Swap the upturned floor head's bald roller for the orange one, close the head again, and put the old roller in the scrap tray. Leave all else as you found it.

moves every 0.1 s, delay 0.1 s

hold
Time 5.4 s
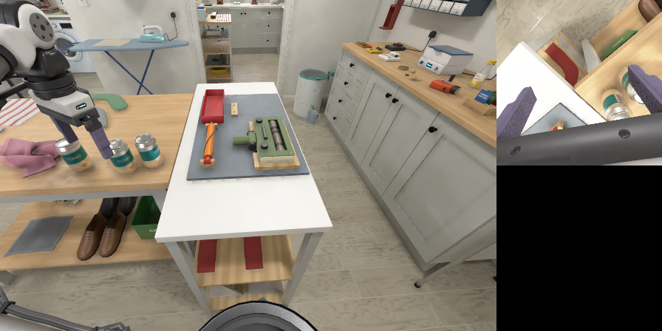C543 R410575344495600498410497544110e420544259

Re498505502
Re495514505
Re494519507
hold
hold
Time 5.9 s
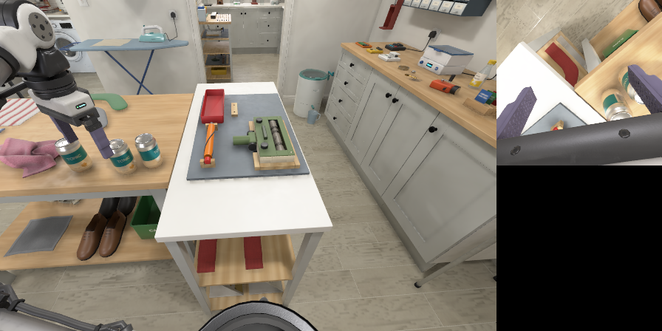C543 R410574344495600499410497544110e418549260

hold
hold
hold
B506498504
B518495511
B532491520
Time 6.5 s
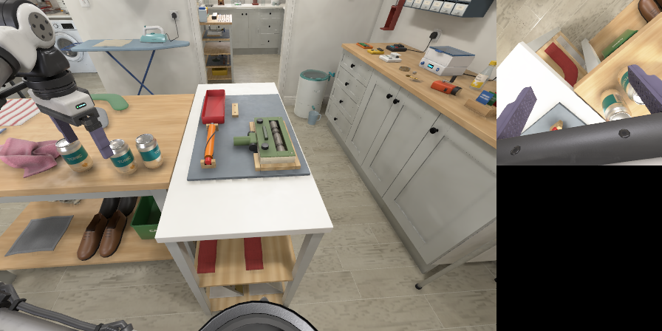C542 R411574344495600499410496544110e418549261

B544487528
B553485533
B556485535
B555485535
B550486532
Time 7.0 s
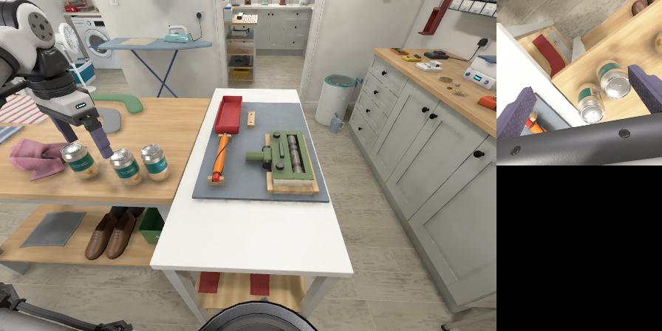C543 R410574344495600498410497544110e418549259

B541489526
B528492518
B513496509
hold
hold
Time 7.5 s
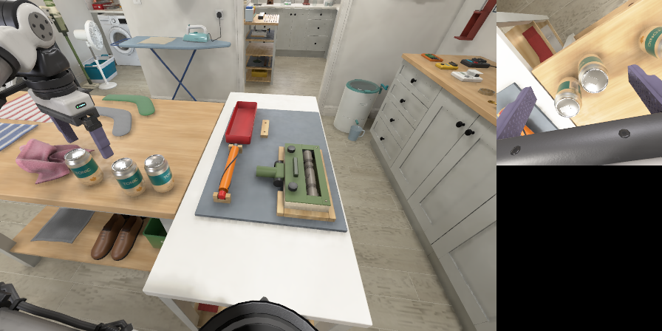C543 R410575344495600498410497544110e418549260

hold
hold
hold
hold
R508502500500512500460e502492495
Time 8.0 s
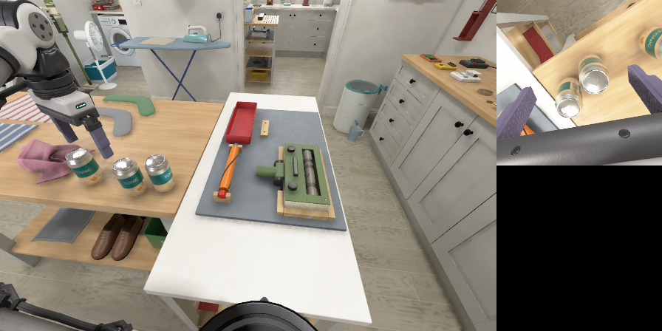C543 R410574344495600498410497544110e418549261

R517504501501526500460e501493493
R521504502502540500460e501494491
R523505502502551500500e499500491
R528506503503556501460e496509493
R533508503505557501460e494515495
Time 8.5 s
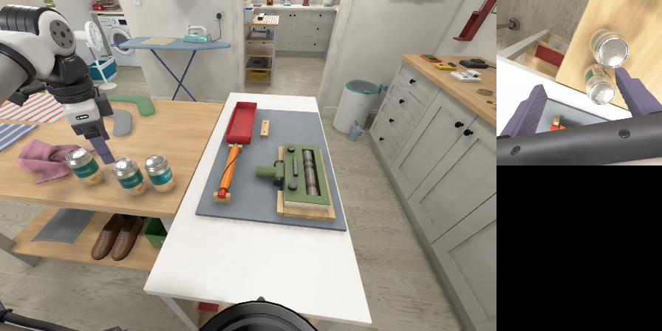C543 R421577345496600504457495590074e418547257

R536508504506556503466e496508491
R536507504507556505500e496509491
R536507503508556507500e495515496
R536508504508556509500e494521500
R536508504508556511500
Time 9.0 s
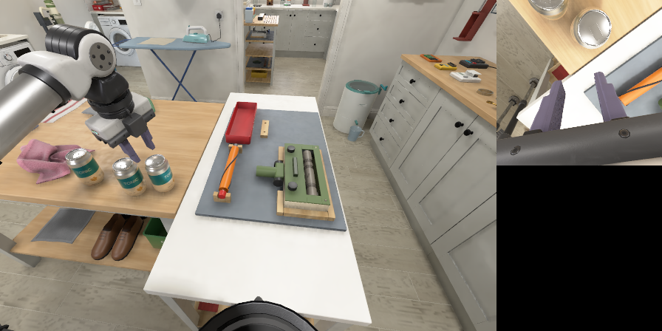C543 R440581347498598520559485579036e416554254

R536508504508555512500
R536508503507555514500
R536508503507554516500
R536508503506554517500
R536507503504554518500
